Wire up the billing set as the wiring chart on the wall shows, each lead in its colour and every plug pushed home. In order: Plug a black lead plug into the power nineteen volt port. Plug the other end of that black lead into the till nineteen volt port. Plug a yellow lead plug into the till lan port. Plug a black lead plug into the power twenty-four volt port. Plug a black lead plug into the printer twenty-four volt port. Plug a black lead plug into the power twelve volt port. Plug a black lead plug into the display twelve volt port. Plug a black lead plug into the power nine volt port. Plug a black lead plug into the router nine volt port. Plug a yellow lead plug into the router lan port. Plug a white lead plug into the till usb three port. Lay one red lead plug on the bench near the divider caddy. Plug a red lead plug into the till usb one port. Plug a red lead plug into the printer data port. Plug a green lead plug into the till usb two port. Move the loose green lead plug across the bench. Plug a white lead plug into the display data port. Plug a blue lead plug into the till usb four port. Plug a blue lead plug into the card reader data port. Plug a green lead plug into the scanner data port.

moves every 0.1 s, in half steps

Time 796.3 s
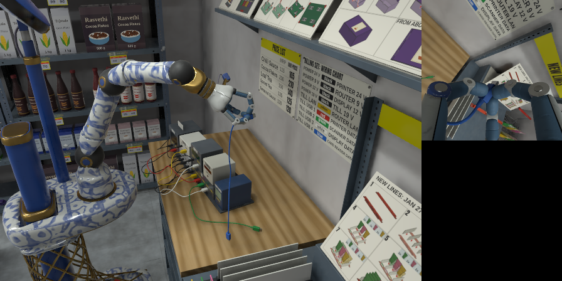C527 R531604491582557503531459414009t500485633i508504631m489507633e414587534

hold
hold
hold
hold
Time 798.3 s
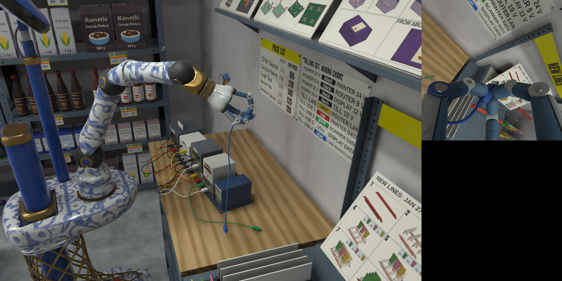C527 R531604491582557503531459414009t500485633i508504631m489507633e414587534

hold
hold
hold
hold
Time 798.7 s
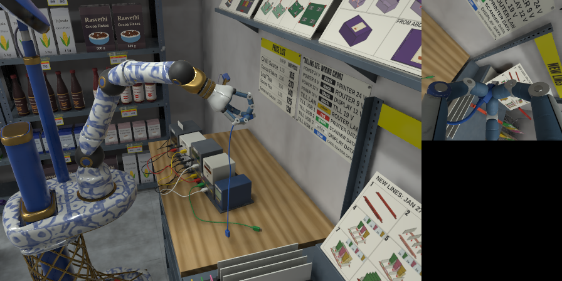C527 R531604491582557503531459414009t500485633i508504631m489507633e414587534

hold
hold
hold
hold
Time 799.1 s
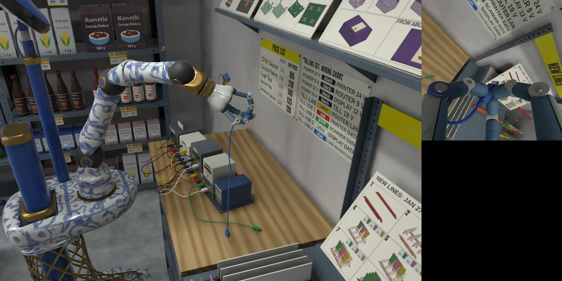C527 R531604491582557503531459414009t500485633i508504631m489507633e414587534

hold
hold
hold
hold
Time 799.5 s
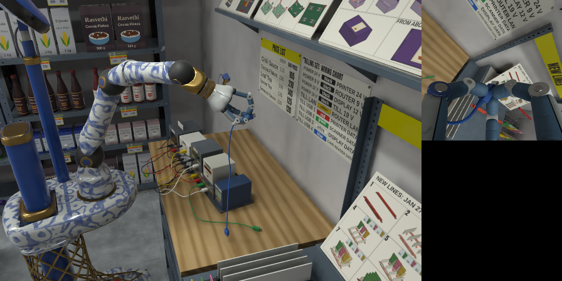C527 R531604491582557503531459414009t500485633i508504631m489507633e414587534

hold
R495510497
R490520493499498502500
R487530489
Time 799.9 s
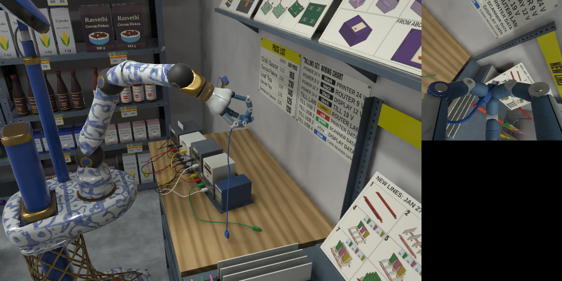C527 R529607490582558503532459415009t500485633i508504631m489507633e413587534

R485538486499496502500
R477546484501494503500
R472552480501492503500
R469550478500490504500
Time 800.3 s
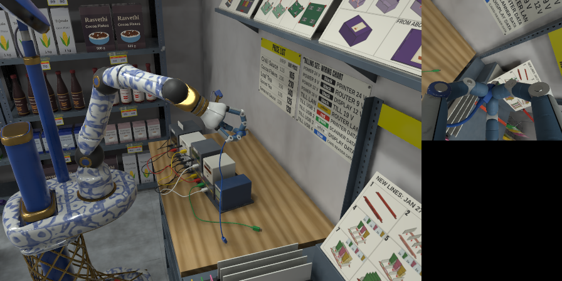C527 R524618486581559507537460416009t500485633i508504631m489507633e410586532

R465548476500490504500
R462548477500488504500t500503499i499500500m504495497
R461546476499486506500
R461548479499482506500
